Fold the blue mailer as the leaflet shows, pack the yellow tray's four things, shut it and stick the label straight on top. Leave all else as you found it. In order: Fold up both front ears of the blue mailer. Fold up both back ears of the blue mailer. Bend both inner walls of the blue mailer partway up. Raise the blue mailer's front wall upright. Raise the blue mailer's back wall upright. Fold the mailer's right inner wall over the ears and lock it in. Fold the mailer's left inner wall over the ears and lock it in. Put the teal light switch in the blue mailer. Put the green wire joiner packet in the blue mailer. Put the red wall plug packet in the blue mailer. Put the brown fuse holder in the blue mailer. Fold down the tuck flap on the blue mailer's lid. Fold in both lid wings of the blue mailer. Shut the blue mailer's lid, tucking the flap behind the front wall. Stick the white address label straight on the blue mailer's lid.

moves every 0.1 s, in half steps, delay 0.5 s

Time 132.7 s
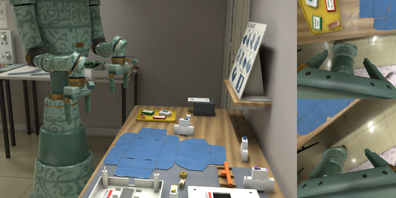C514 R430598574500600500455500411110e375544622 L464588651500600500454500411110e432541715

hold
B500498501
B501494503
B502487506
B503481509
B504475512
R499500498 B505469515
B506463517
B507459519
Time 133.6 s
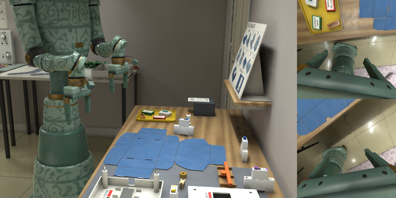C514 R431597573500600499455500411110e375544621 L464588650500600500454500411110e431541714

B508455521
B509452523
B509449525
B509446526
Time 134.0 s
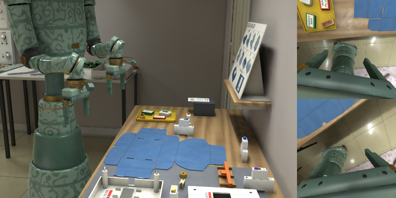C514 R431597563500600500459500409110e374544610 L461588642500600500458500409110e427541706

B510444527
B510444527
B510444527
B510445526
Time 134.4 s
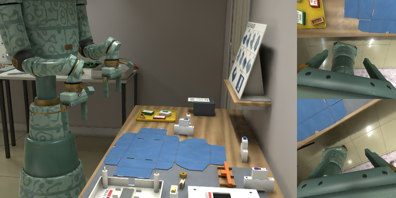C514 R433598546500600500465500406110e373544591 L458588627500600500464500407110e420541689

B510445526
B509447525
B508451523
B508454522
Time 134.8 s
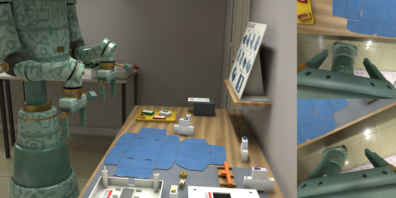C514 R437598527500600500473500404110e374544566 L455588609500600501472500404110e412541669

B507458520
B506462518
B505468515
B505473513
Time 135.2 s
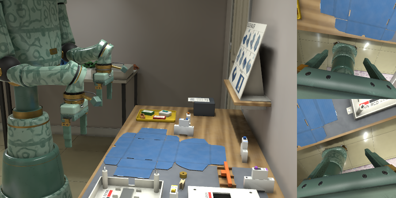C514 R442598508500600500481500402110e376544542 L454588592500600501479501402110e406541647

B504478510
B502484507
B501491504
hold
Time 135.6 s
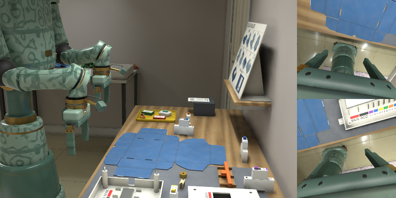C514 R447598495500600500486500401110e379544524 L454588579500600501485501401110e403541631

hold
hold
hold
hold
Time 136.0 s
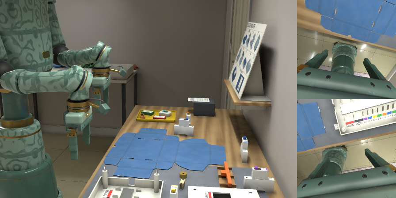C514 R450598488500600500489500401110e381544514 L454588573500600501488501401110e401541622

hold
L505494497499502498500
L518484490497506495500e522494511
L531472481492510490500e544490522
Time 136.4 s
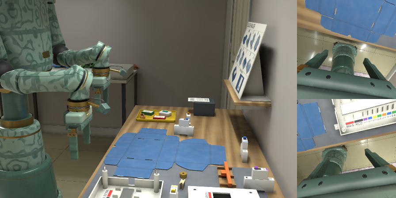C514 R450598488500600500489500401110e382544513 L454588573500600500488500401110e401541621

L542462477492512489500e559482529
L547454477491516487500e572472536
L547450481491520487500e584460545
L542450493492520490500e592448552
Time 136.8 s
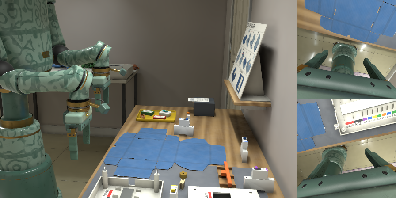C514 R450598488500600500489500401110e382544513 L455587572501600500487500401110e402541621

L538452507497518495500e595434557
L536456524501514497500e593420561
L534460545504510503500e584410566
L530464563506504506500e571402568
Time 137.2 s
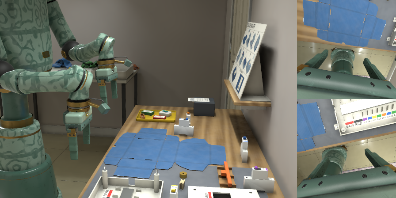C514 R450598488500600500489500401110e382544513 L464578567510599493476496403110e414537627

L526464577508496510500e560398568
L523466583508488511500e544400565
L518468583508484511500e530406559
L515468578506482511500e519416551
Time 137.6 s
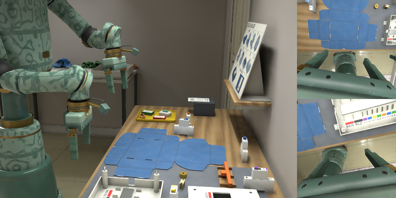C514 R450598488500600500489500401110e382544513 L473568570513599491464496407110e434523639

L512470568503482510500e510430543
L506476553502484508500e502448533
L504482537501488506500e502464520
L501490518e501480511
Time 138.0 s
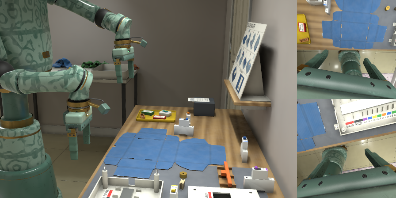C514 R450598488500600500489500401110e382544513 L478561587507600497468499405110e447502654

L501496506501498502500
hold
hold
hold
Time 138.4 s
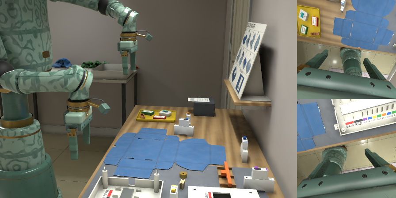C514 R450598488500600500489500401110e382544513 L480555600501600500481500402110e449487664

hold
R500500500500498500500
R502498504498496501500
R505498504496492502500
